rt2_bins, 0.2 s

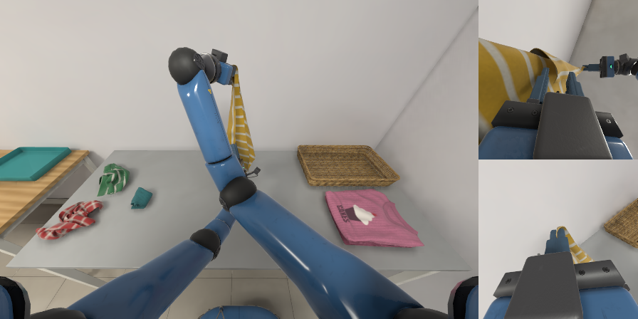R 706 27 1464, 89 -39 -23, -44 -87 -24, 2. L 698 29 1155, 52 23 82, -85 15 50, 35. Base. Head 0 42. Camera 114 0 1601, 74 0 -67, 0 -100 0

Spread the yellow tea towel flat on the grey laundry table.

0 128 128 128 128 128 128 255 129 126 132 128 128 128 161 128 128 128 128 128
